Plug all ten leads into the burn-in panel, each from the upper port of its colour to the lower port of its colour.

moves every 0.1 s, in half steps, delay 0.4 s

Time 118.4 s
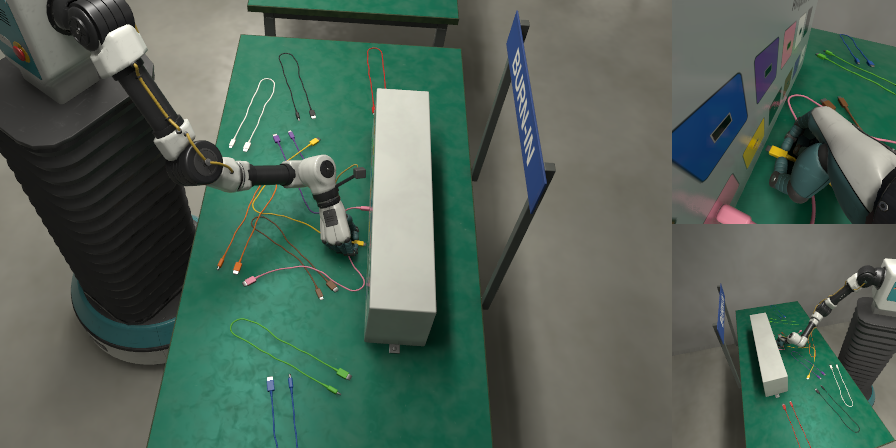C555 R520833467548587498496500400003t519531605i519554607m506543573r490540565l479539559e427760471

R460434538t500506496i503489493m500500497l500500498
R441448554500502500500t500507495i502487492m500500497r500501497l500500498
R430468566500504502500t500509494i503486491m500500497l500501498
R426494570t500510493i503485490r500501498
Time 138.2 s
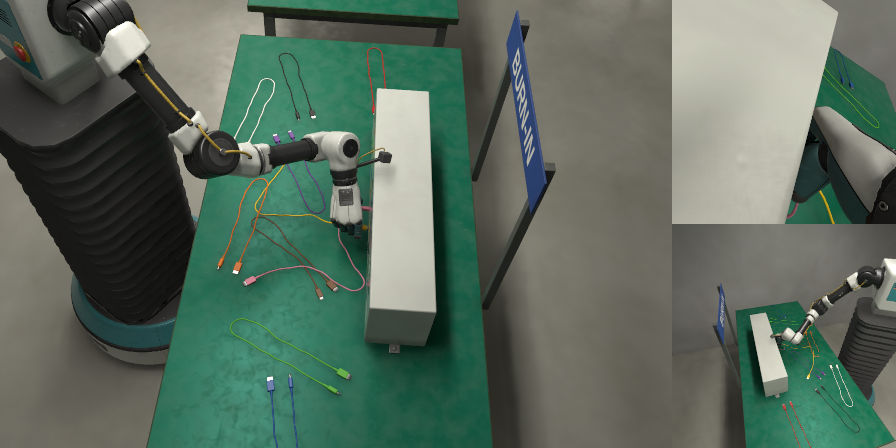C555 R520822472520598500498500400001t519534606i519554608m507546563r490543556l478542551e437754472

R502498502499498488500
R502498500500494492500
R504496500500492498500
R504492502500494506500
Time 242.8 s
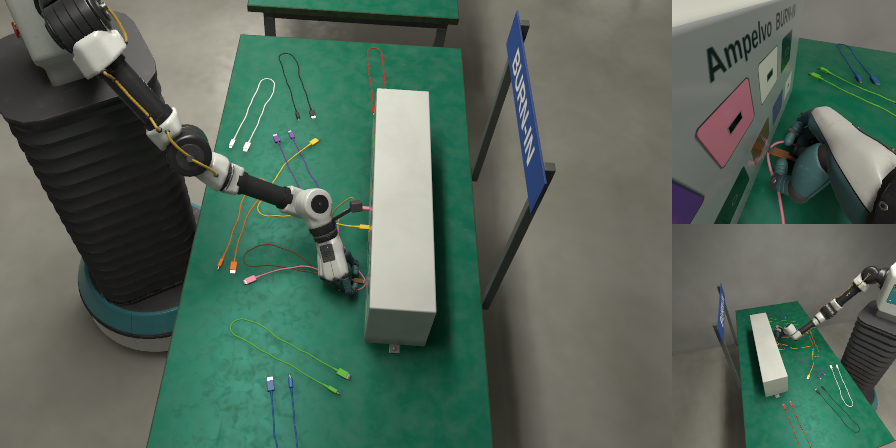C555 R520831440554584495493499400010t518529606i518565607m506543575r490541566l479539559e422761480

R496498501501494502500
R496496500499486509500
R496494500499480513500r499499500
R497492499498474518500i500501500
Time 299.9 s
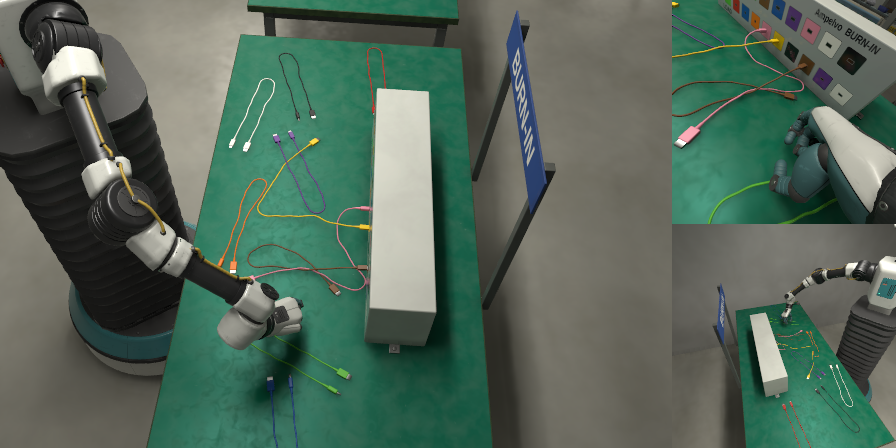C555 R474824410487595527589500546013t518527606i518567608m506543574r490540566l479539559e409723412

B477468514
B477467514
B477468513
B477469513
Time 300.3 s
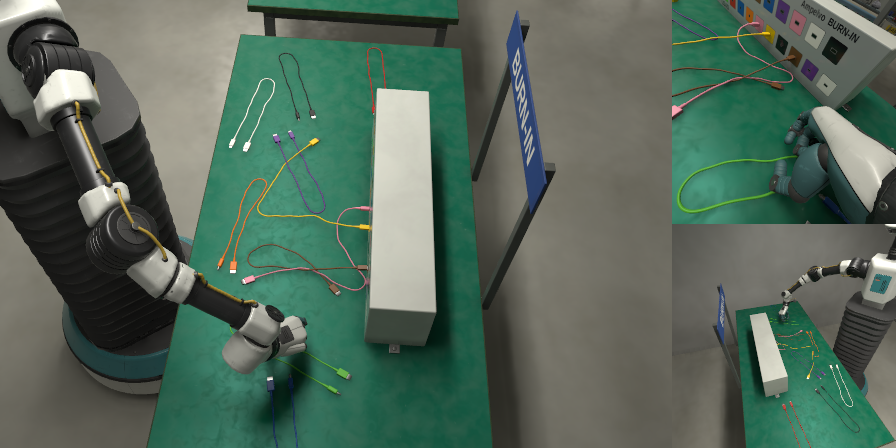C555 R477824400486595526587500549013t518527606i518567608m506543574r490540566l479539559e412723398

B478471513
B479472512
B481473511
B482474511
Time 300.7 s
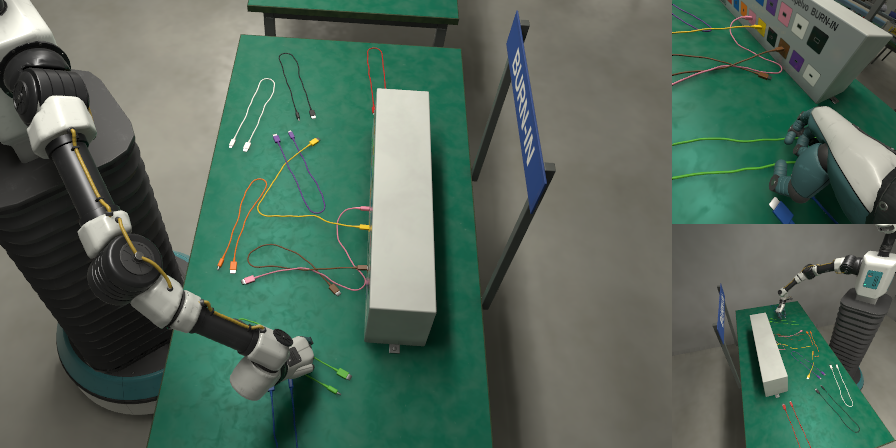C555 R481824387485595526585500553013t518527606i518567608m506543574r490540566l479539559e416723383

B483477510
B484480509
B487482508
B489484507
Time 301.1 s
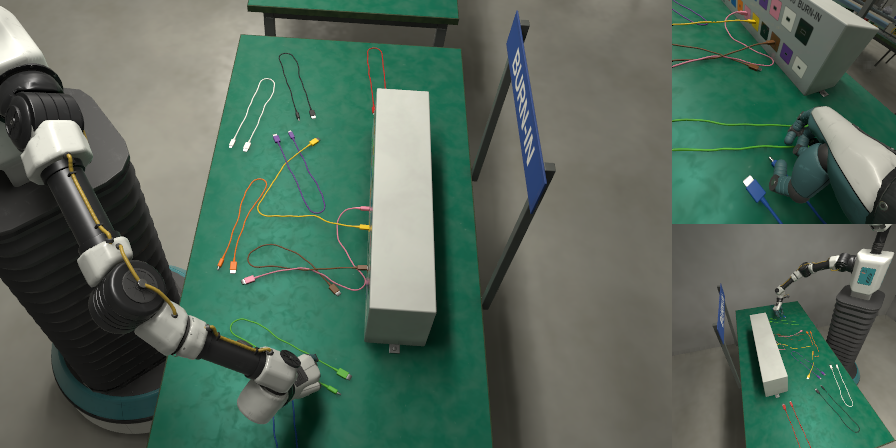C555 R484824378484595525583499556013t518527606i518567608m506543574r490540566l479539559e420722370

B491487505
B493491504
B495494503
B497497502
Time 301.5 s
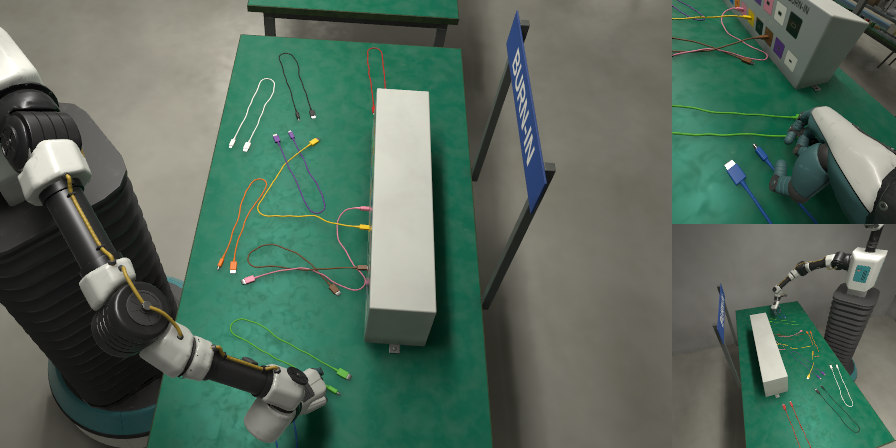C555 R487824369483595525581499558013t518527606i518567608m506543574r490540566l479539559e423722361

hold
hold
hold
hold
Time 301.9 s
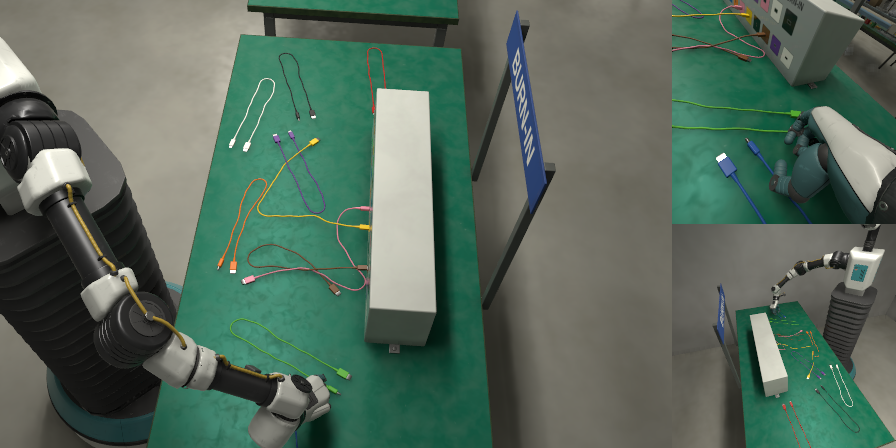C555 R488824366483595524581500559013t518527606i518567608m506543574r490540566l479539559e424722356

hold
R485510520500504500500
R472524541500510500500
R468530543498510500500
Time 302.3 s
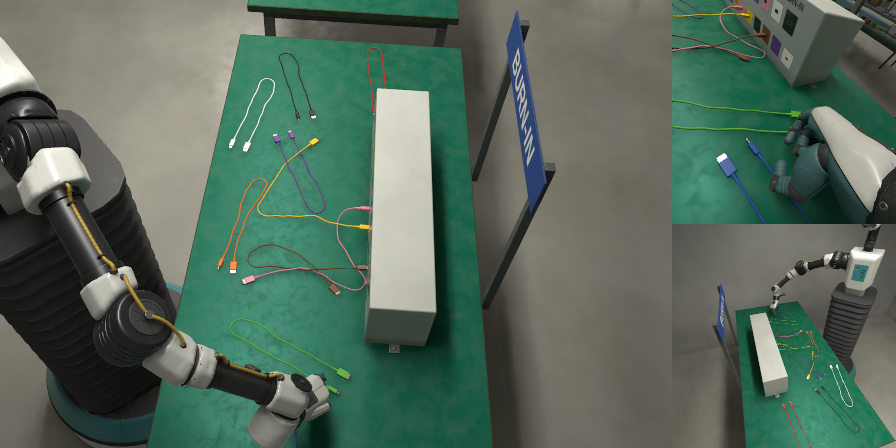C555 R488824367483595524581500559013t518527606i518567608m506543574r490540566l479539559e424723356

R477528534498508500500
R487528520
R495526511
R499516504
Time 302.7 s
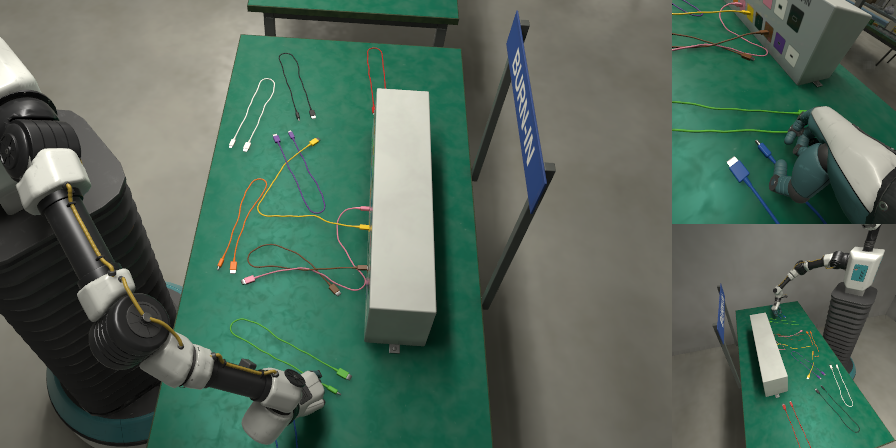C555 R485828371483595525583500556013t517527606i518567608m506543574r490540566l479539559e423722355

R498504502
Rt499499501i499501501
hold
hold
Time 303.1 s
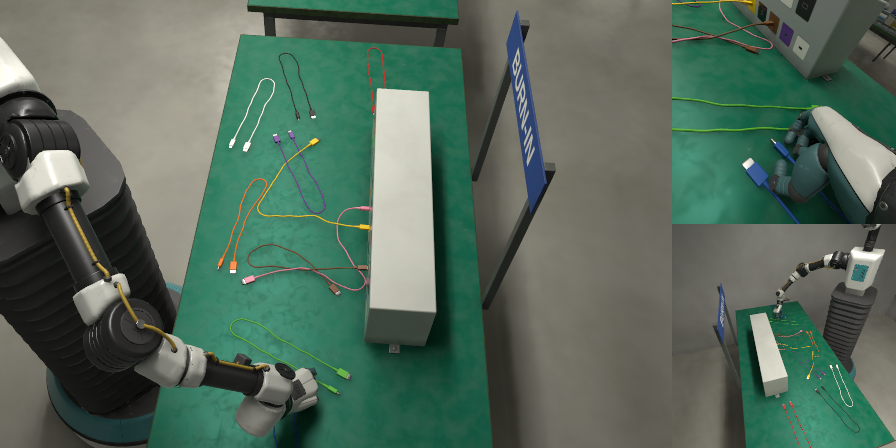C555 R483833374484595525584500554013t518527606i518567607m506543574r490540566l479539559e420727355

Rt499504501i500496501
Rt500504501
hold
Rt500504500i501495500
hold
Rt499499500i500495500
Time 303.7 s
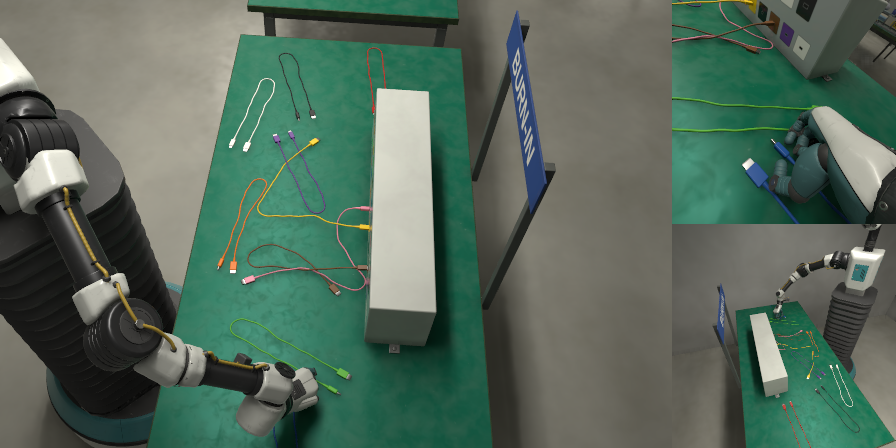C555 R483833374484596525584500554012t518528606i517566607m506543574r490540566l479539559e420728356

Rt499497501i500496501
Ri500496501
Ri500496501
Ri500496501
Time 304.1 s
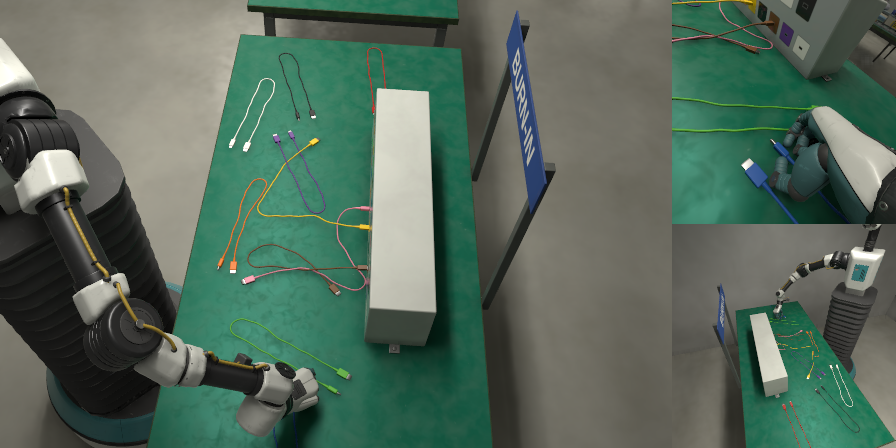C555 R483833374484596525584500554006t518531605i518561607m506543574r490540566l479539559e420728356

Ri500496501
Ri500496501
Ri500496501
Rt500503500i501497499
Rt500511496i502491494m500500498r500500498l500500498
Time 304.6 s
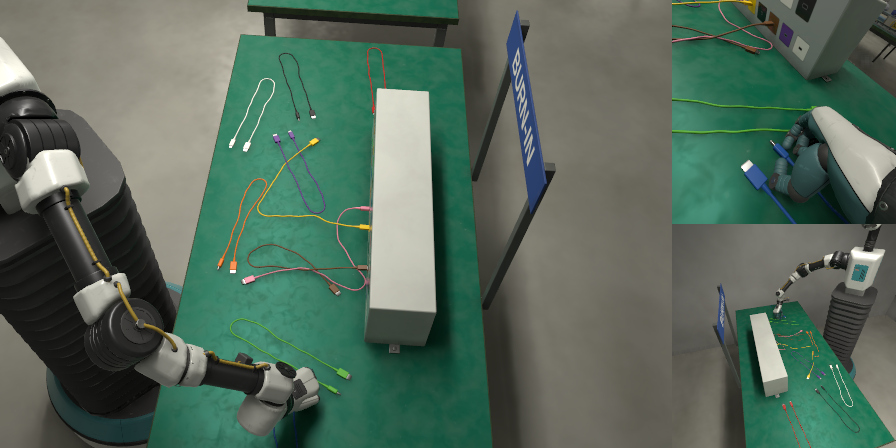C555 R483833375484596525584500554006t518529606i519557607m506543574r490540566l479539559e420728356

Rt501518492i503486489m500500497r500500497l501500497
R496494501t501518491i503484488m500500497
R498482502t502519490i504481487m500500497r500500497l501501497
R508466501500504500500i504480486m500500497r500500497
